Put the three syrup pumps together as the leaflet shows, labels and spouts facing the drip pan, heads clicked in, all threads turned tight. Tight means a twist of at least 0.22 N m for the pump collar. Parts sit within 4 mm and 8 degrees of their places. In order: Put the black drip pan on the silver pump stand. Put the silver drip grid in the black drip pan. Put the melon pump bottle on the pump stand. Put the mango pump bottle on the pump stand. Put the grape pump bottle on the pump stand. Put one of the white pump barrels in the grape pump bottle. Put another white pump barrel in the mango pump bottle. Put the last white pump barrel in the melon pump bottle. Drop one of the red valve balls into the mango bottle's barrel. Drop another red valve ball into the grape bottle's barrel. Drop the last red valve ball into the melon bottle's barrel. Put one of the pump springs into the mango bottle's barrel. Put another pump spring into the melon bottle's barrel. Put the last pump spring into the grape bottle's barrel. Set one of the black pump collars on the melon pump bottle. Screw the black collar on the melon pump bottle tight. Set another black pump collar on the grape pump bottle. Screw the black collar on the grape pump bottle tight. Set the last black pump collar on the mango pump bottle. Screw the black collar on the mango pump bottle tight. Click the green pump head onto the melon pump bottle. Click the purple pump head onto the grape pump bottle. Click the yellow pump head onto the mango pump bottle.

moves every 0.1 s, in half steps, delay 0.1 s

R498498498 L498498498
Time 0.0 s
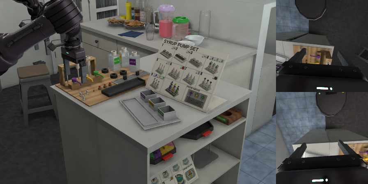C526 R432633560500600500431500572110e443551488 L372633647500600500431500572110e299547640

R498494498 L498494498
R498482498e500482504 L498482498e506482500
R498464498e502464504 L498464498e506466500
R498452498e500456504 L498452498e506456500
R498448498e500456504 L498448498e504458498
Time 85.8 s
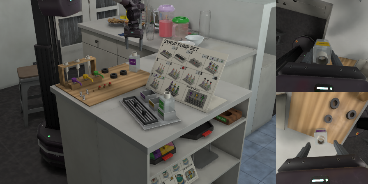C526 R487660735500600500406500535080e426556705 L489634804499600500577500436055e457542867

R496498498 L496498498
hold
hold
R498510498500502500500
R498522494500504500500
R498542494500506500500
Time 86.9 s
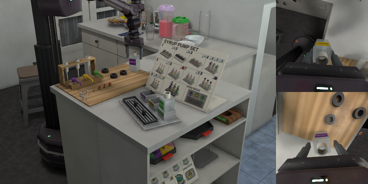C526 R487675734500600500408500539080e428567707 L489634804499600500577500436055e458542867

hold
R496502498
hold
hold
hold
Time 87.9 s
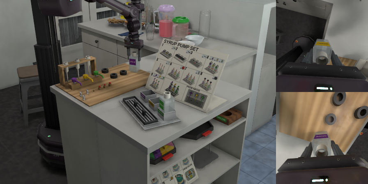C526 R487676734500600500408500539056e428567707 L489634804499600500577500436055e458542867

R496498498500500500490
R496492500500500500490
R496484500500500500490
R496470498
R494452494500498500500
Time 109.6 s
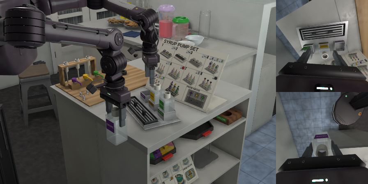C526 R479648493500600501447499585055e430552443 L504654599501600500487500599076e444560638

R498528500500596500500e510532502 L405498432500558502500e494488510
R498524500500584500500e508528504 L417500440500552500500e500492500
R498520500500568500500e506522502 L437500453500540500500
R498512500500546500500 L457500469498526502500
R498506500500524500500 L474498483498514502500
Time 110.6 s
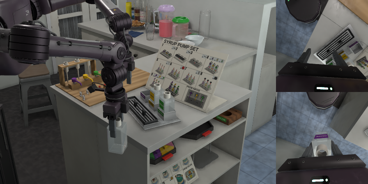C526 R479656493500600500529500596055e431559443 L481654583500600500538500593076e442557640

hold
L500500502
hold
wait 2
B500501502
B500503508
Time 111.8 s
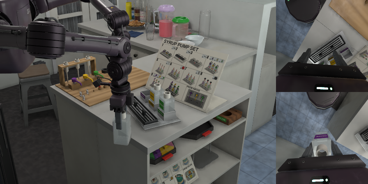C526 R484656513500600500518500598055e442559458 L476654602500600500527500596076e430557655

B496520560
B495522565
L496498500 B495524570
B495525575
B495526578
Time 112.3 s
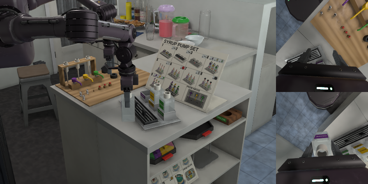C526 R485656558500600500493500600055e459559494 L455654643500600500502500600076e398557682

B494527580
B494528580
B494528580
B494527578
B494526577
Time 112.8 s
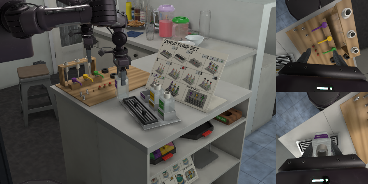C526 R472656611500600500463500593055e467559542 L418654683500600500471500596076e352557702

B495524573
B496523568
B496521562
B496519555
B497516548
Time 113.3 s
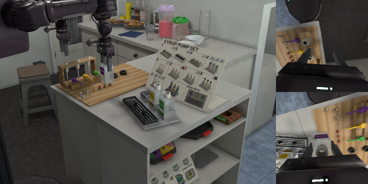C526 R450656650500600500441500581055e462559581 L380654705500600500448500586076e311557708

B498514541
B498511532
B498508523
B499504513
hold
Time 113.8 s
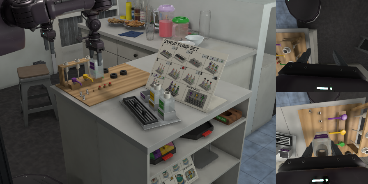C526 R437656664500600500432500574055e456559598 L361654712500600500439500579076e292557707

hold
hold
hold
hold
R508498494500502500500
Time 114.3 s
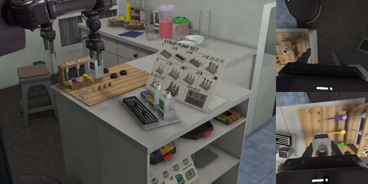C526 R438656664500600500432500574055e457559598 L362654712500600500439500579076e293557707

R526500487500504500500
R552502477500506500500
R575502468500508500500
R595502460500510500500
R607504456500512498500e509500462
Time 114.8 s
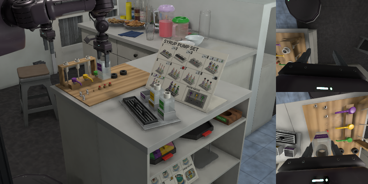C526 R454657658499600500437500578055e459560588 L362654712500600500439500579076e293557707

R611504454500514498500e507498466
R609504456500512498500e504504476
R609504456500512498500e502504484
R609504456500514498500
R611502454500514498500
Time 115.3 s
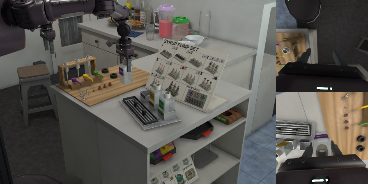C526 R485658645500600500447500585055e461561580 L362654712500600500439500579076e293558707

R607504454500512500500
R597502460500510498500
R581502468500510498500
R554500477500508498500
R532498485
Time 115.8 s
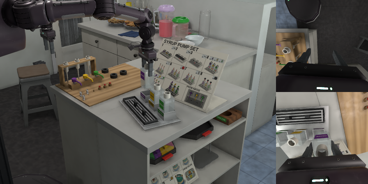C526 R510660635500600500456500590055e461564584 L362654712500600500439500579076e293558707

R512496492
hold
R496498498
hold
hold
R492500496500502500500
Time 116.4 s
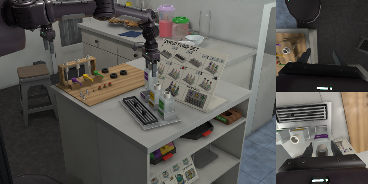C526 R512660635501600500456500590055e460565585 L362654712500600500439500579076e293558707

R488502492e502494500
R484506488
R480508488
R484512490
R490512494
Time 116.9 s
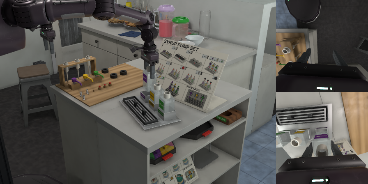C526 R509662632501600500457500590055e461564581 L362654712500600500439500579076e293557707

R494510498
R496506500
hold
hold
hold
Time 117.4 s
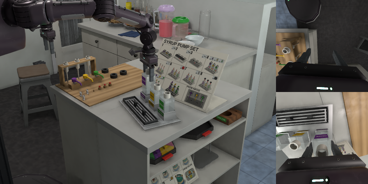C526 R509665632501600500457500590055e461565581 L362654712500600500439500579076e293557707

hold
hold
R494496500
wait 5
R496498500
R494502500
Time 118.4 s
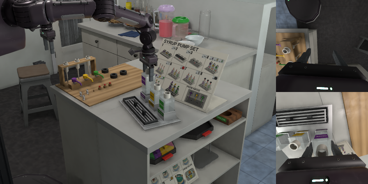C526 R508665632501600500457500590055e461565581 L362654712500600500439500579076e293557707

R494504498
R496506498
R496504498e502516508
R496502500
hold
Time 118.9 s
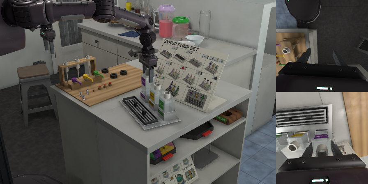C526 R508667632501600500457500590055e461567581 L362654712500600500439500579076e293557707

hold
R496498498
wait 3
R496502498
R496510498
R496522498
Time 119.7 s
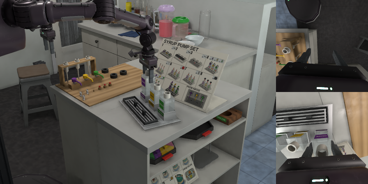C526 R508668632501600500457500590055e461568581 L362654712500600500439500579076e293557707

R496528500
R496528500
R496522498
R496514498
R496504498
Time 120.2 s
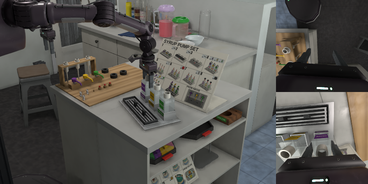C526 R508675632501600500457500590055e461572583 L362654712500600500439500579076e293557707

R496500498
hold
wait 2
R496496500500500500520
hold
hold
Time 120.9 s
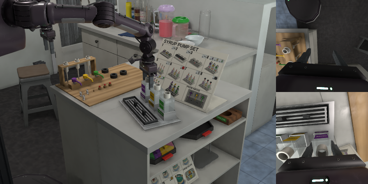C526 R508676633500600500457500590055e461572584 L362654712500600500439500579076e293557707

hold
hold
hold
R496494498
R496486498
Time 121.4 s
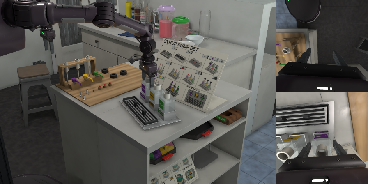C526 R508676633500600500457500590075e461572584 L362654712500600500439500579076e293557707

R498470498
R498452498
R496436500
R492428500
R480432508500498500500
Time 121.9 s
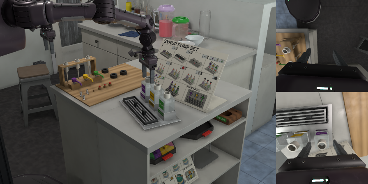C526 R508662633501600500457500590075e461566579 L362654712500600500439500579076e293557707

R462442519500496500500
R441458533500492500500e498478506
R421474546500488500500e498484514
R405484556498486500500e498492522
R397490558500484500500e495492534
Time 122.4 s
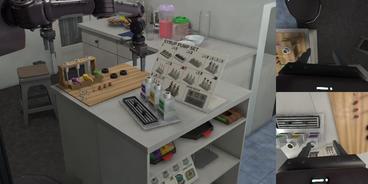C526 R491653643501600500449500586075e461561578 L362654712500600500439500579076e293557707

R395492560500484502500
R397490560500484500500
R397490560500484500500
R395492560500484502500
R395492560500484502500e483496568
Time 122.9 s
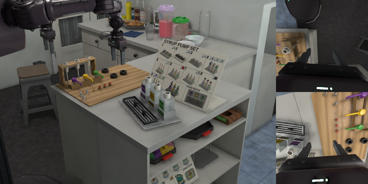C526 R463651660501600500437500577075e459560589 L362654712500600500439500579076e293558707

R397492560500484500500e476490574
R397492560500486500500e468480577
R397492558500486500500e462482579
R397490560502484500500e458490577
R397492560502484502500e452498579
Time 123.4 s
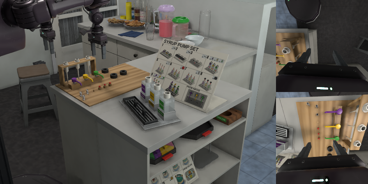C526 R435649677501600500426501567075e451555609 L361654712500600500439500579076e293557707

R399492558500484502500
R399492558500484500500
R405492554500486500500
R415492548500486500500
R433494537502490500500e447502547
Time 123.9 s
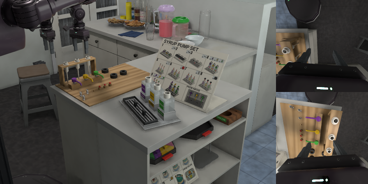C526 R409647693500600499417501556075e436556628 L361654712500600500439500579076e293557707

R458496521502494500500e463498529
R480496510
R494498502500498502500
R498498498
R500498498
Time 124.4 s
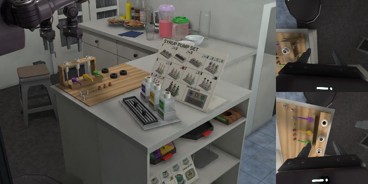C526 R403647697500600500415500553075e431556632 L361654712500600500439500579076e293557707

hold
hold
hold
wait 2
R504500494
hold
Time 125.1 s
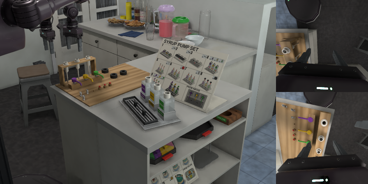C526 R403647697500600500415500553075e431556632 L361654712500600500439500579076e293557707

hold
R500500496
hold
R500500496500500500469
hold
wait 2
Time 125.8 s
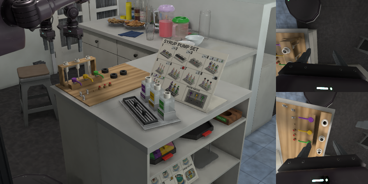C526 R403647697500600500415500553063e431556632 L361654712500600500439500579076e293557707

hold
hold
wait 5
R502504498
R506516500
R506534502
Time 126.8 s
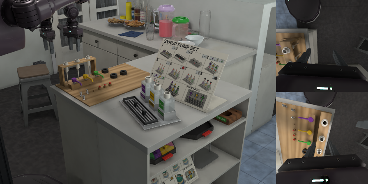C526 R403648697500600500415500553044e431557632 L361654712500600500439500579076e293557707

R506552502
R504558500
R502552498502500498500
R500536496
R500516498
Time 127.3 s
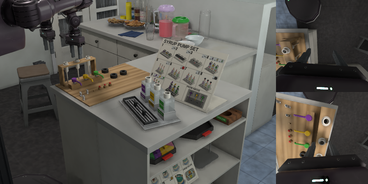C526 R405662698501600500415501553044e430565634 L361654712500600500439500579076e293557707

R500506496
R500502496
hold
R500500498
hold
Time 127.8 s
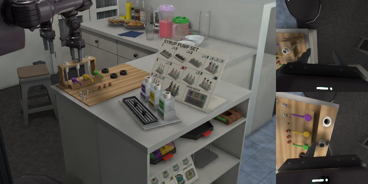C526 R405663698501600500415500553044e429566634 L361654712500600500439500579076e293557707

R500498496
R500498496500500500460
R500498496500500500460
R500498496500500500460
R500498496500500500460
hold
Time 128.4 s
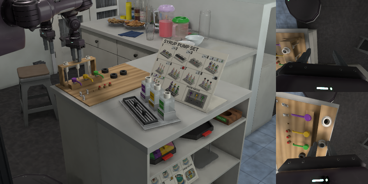C526 R405663698501600500415501553021e429566634 L361654712500600500439500579076e293557707

hold
hold
R500492498
R500484498e498486502
R500468496
R500452496
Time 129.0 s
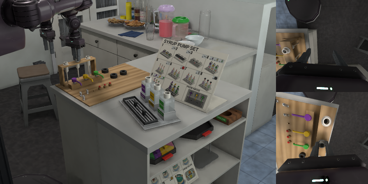C526 R404661698501600500415501553020e430563634 L361654712500600500439500579076e293557707

R500436496
R500426496
R500422496e498460494
R500422498e490446494
R504424496e488442492
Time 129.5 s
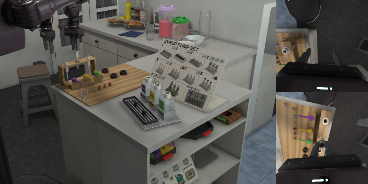C526 R404643698501600500415500553020e430551631 L361654712500600500439500579076e293557707

R508428490e490444488
R526442481e504454478
R547458469e523468466
R567476455500502502500e541484455
R585490444e551492445
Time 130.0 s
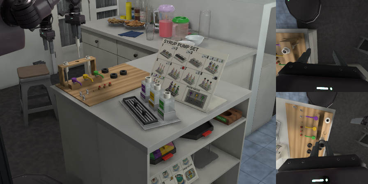C526 R412627694501600500415500553020e435540622 L361654712500600500439500579076e293557707

R595498438
R599500436
R597500434500502498500
R597500436e535500439
R597500438e529500443
